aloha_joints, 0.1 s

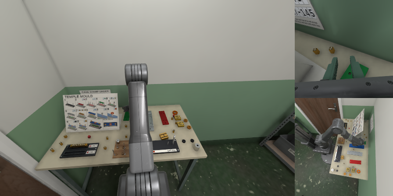R joints -2 52 81 99 32 67, 697 149 51, 65 54 -53, 57 -81 -14, 28. Torso joints 418. Base. Camera -79 -7 678, 83 -6 -56, -7 -100 0
[-0.036, 0.911, 1.421, 1.728, 0.554, 1.161, 0.26, 0.418, 0.000, 0.000, 0.000]

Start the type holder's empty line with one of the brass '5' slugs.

[-0.102, 0.932, 1.377, 1.754, 0.501, 1.183, 0.26, 0.418, 0.000, 0.000, 0.000]
